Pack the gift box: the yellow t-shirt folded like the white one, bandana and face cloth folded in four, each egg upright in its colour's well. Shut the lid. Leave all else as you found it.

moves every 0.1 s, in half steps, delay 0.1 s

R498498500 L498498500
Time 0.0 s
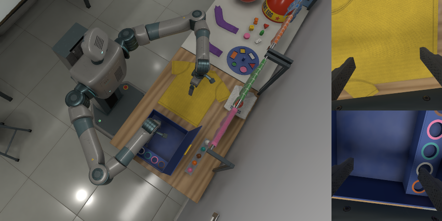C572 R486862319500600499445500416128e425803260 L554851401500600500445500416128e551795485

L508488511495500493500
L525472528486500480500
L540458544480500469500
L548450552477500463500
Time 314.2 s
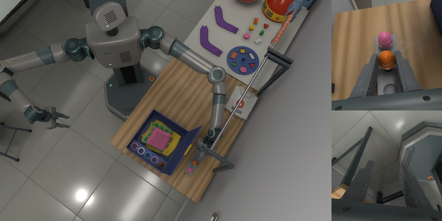C572 R348872344534594506482500598051e270805404 L553886281461571441416500555032e580811402

L534436555
L549450579e542474578
Re501498496 L560468597e545482592
L563480604e542492596
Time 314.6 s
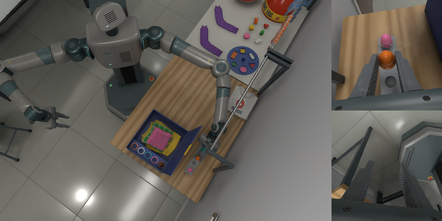C572 R348872344534594506482500598051e270805404 L558875289462571441416500555032e585804411

L563486604e536496601
L559484605e532498602
L545474604e528496599
L525460603e523490604
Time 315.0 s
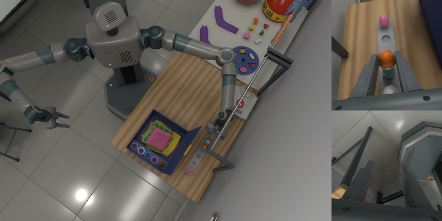C572 R348872344534594506482500598051e270805404 L569872306461571441416500555032e593803429

L494450601e518488602
L466444595
L438446586
L420452575
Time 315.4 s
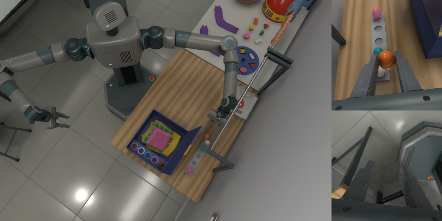C572 R348872344534594506482500598051e270805404 L571866321462571441416500554032e596801448

L403458562
L393464550500504502500
L385472541
L382476531500506502500
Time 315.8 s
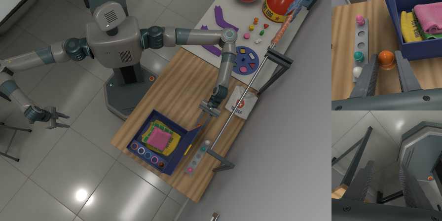C572 R348872344534594506482500598051e270805404 L558858334462571441416500554032e597801458

L378482524500506500500
L377486516500510500500e496480456
L375494504500516500500e494472434
L376496490500524502500
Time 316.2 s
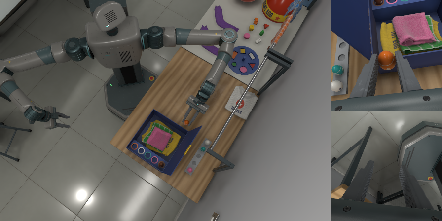C572 R348872344533594506482500598051e270805404 L535854339460571442418500557032e597800456

L382500476500534502500
L388502467500540502500
L396502464498544500500
L404500460498544500500
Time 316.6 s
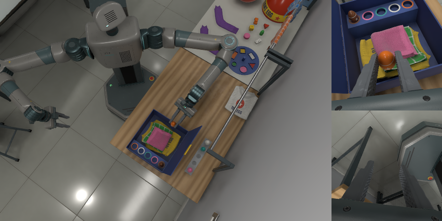C572 R348872344533594506482500598051e270805404 L514854336450571450429500571032e595795440

L410500461498544500500e466494390
L412500461500544500500
L414502461500542500500
L414504463500542500500
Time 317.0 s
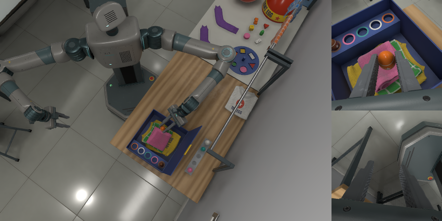C572 R348872344533594506482500598051e270805404 L500855330440571463447500585032e589794421

L416504462498542502500
L420504463498544502500e438524393
L425506465500544500500e433520396
L427508464500544500500e427520399
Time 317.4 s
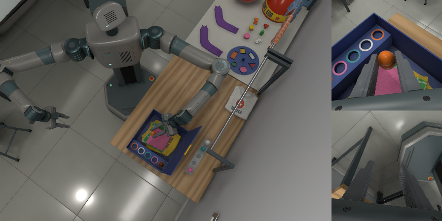C572 R348872344533594506482500598051e270805404 L484856322431571482474500597032e580798403

L429512464498542500500
L431514464498542500500
L433518465498542500500
L435522465500542500500
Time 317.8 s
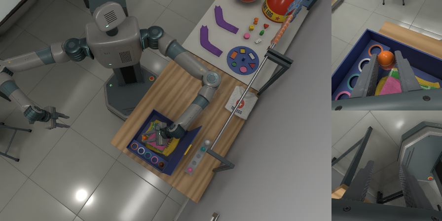C572 R348872344534594506482500598051e270805404 L473858317429570498497500600032e567802386

L438528471500538500500e398528417
L445536475500534500500
L456540481498528500500
L469546487498520500500
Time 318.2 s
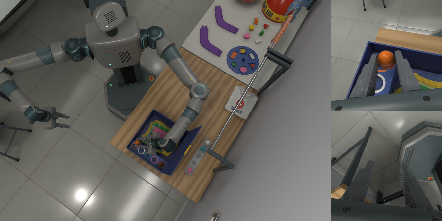C572 R348872344534594506482500598051e270804404 L460863310431570518524499597032e550807371

L480542491498514498500
L487534496
L494520499500504500500
L498508502500502500500
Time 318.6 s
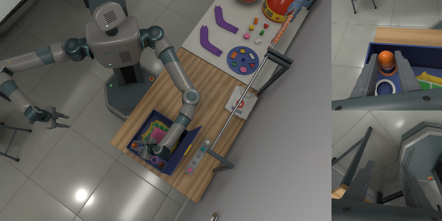C572 R348872344534594506482500598051e270804404 L455870308433571524534500594032e541812366

hold
hold
hold
L502506502
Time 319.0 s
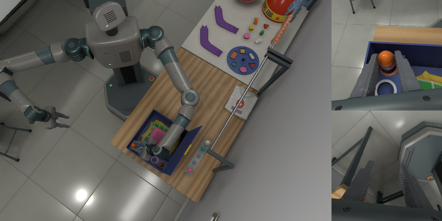C572 R348872344534594506482500598051e270804405 L455871308434571525535500594032e540813366

L503516504
L503522504
L501520504
L500514502e493502497
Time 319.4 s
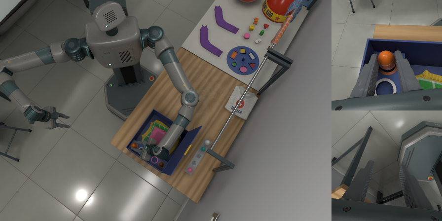C572 R348872344534594506482500598051e270804405 L455874308434571525535500594032e540814366

L500510502e493502497
L502506502
L502504502
hold
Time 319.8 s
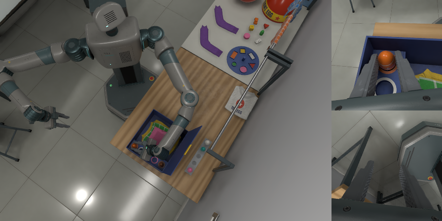C572 R348872344534594506482500598051e270805405 L455876308434571525535500594032e540815366

hold
hold
L500498502500500500506
hold
hold
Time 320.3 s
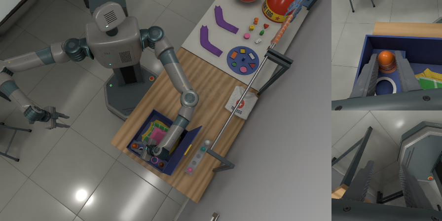C572 R348872344534594506482500598051e270805405 L455877308434571525535500594038e540815365

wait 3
L501496504
L501490504
L503482504
L504468501
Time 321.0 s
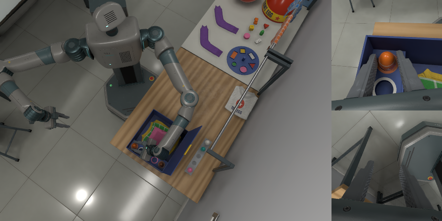C572 R348872344534594506482500598051e270805405 L455876308434571525535499594038e540815365

L506458501
L510448500
L514444499e504470501
L512456500
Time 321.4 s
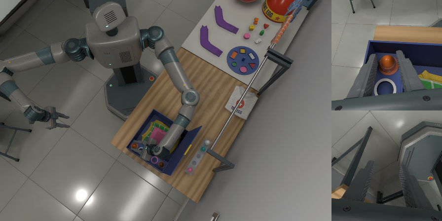C572 R348872344534594506482500598051e270805405 L455872308434571525535500594038e541812366

hold
hold
hold
hold
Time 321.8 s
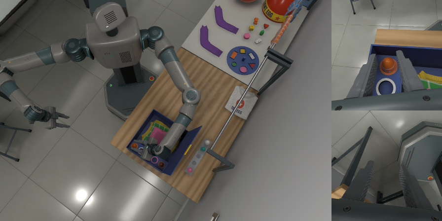C572 R348872344534594506482500598051e270805405 L457865307434571525535500594038e541809366

L508488509500492500500
L517478513498484500500
L532466521498472500500
L542460529498466502503
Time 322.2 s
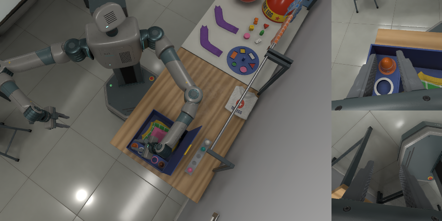C572 R348872344534594506482500598051e270805405 L458863308433571521530500595038e545808368

L553464533500460502500e594470571
L557470534500458502500
L561480536500458500500
L564484537500458500500
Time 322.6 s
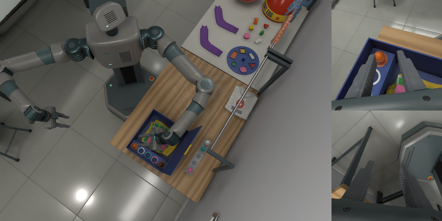C572 R348872344534594506482500598051e270805405 L467858313429571504506500600041e561803379

L568486539500458500500
L572486540502458502500e571476589
L576488539500460502500e565472592
L580490538500460502500
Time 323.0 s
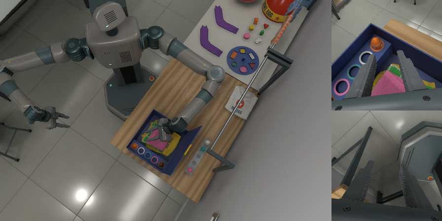C572 R348872344534594506482500598051e270805405 L479856319431571486481500598041e575799395

L582492538500460500500
L586494539500458500503
L588496539500458500500
L590498537500458500500e540490597
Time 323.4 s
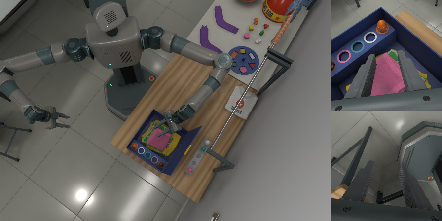C572 R348872344534594506482500598051e270805404 L493855326436570469457500590044e585794412

L592498534502458500500e535494595
L593500534502458500500e531498596
L597500533500458500500e528504599
L603500532500460500500
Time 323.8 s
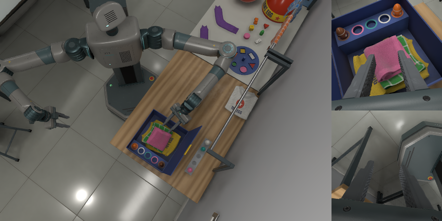C572 R348872344534594506482500598051e270805404 L509855331446571454436500577044e592793429

L611498531500460500500
L619498527500464500500
L623498519500472500500
L625500508500482500503
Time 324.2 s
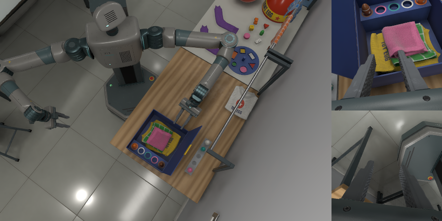C572 R348872344534594506482500598051e270805404 L528855336457570443420500560044e596796447

L624508498
L622516490
L618526481
L615534473500498498500e498500488
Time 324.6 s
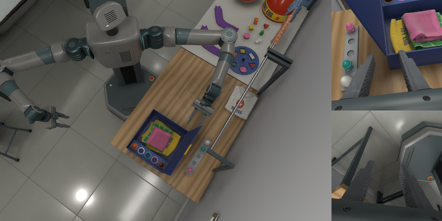C572 R348872344534594506482500598051e270805404 L549856335460570441417499555047e597800457

L607544463
L597550452
L586564448
L578572447
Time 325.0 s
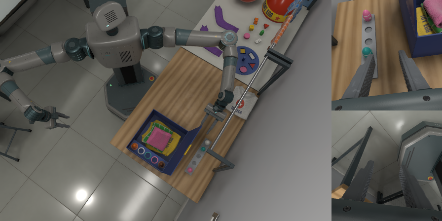C572 R348872344533594506482500598051e270805404 L567864328461570441417500555047e597801453

L561580455
L542582462
L519578468
L503572471e490522447
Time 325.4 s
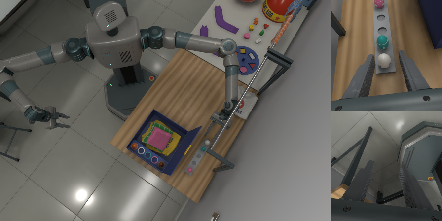C572 R349872344533594506482500598051e270805404 L577876321460570441417499555047e596804443

L491558475
L488548478
L489536484
L490526490
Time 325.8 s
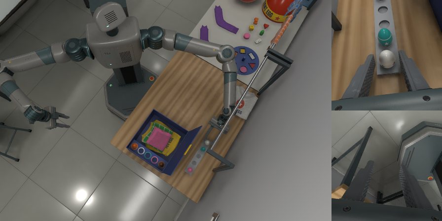C572 R348872344533594506482500598051e270805404 L577888316461570441416500555047e594808435

L495514495
hold
hold
hold
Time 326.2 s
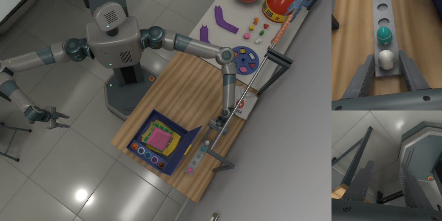C572 R348872344533594506482500598051e270805404 L575891314461570440416500555047e594810433

hold
hold
L498496500
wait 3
L498498502500500500497
hold
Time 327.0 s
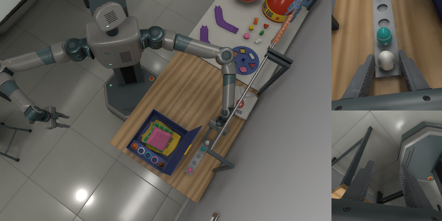C572 R348872344533594506482500598051e270805404 L575891314461570441416500555047e594810433

L498498502500500500497
hold
L500498500500500500497
hold
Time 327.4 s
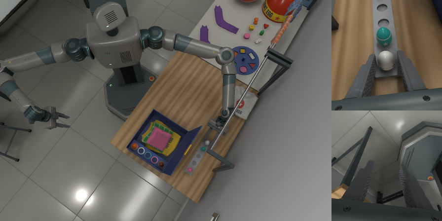C572 R348872344533594506482500598051e270805404 L575891314461570441416500555038e594810433

L500498500500500500497
hold
L498498502500500500497
hold
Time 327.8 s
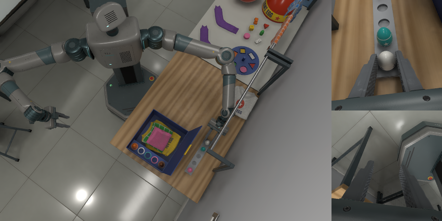C572 R348872344533594506482500598051e270805404 L575891314461570441416500555033e593810432

L498498502500500500497
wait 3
L500488502
L500476502
L501460504
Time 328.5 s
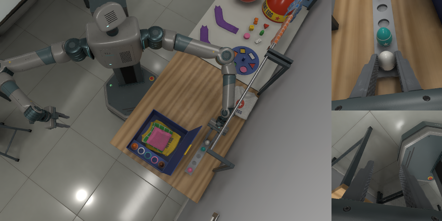C572 R348872344533594506482500598051e270805404 L575891314461571441416500555033e593810432

L499448508
L500438520
L498428533
L488418545e510466553
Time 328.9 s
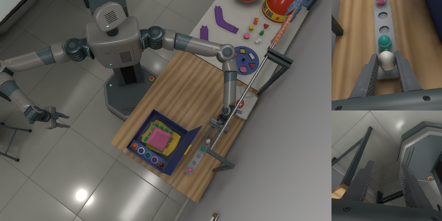C572 R348872344533594506482500598051e270805404 L575882316461571441416500555033e594807435

L475410551
L457408556
L445416557
L429430557
